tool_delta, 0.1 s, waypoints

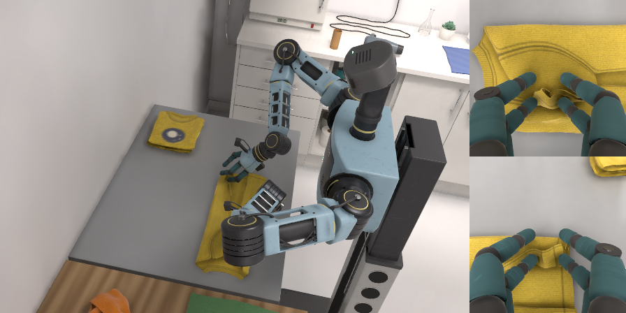R 86 1112 1242, -67 73 12, 17 0 99, 28, tips 19 -22 131, 19 21 131, -19 22 131, -19 -22 131. L 106 1114 945, -37 93 6, 17 0 98, 28, tips 19 22 131, 19 -21 131, -19 -21 131, -19 22 131. Base. Camera 1152, 6 64 76, 100 -10 0

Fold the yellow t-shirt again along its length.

R498504498500498500509t500496500i500505500m500504500r500495500 L497500498499496500509t500504500i500495500m500495500r500504500 B501500500
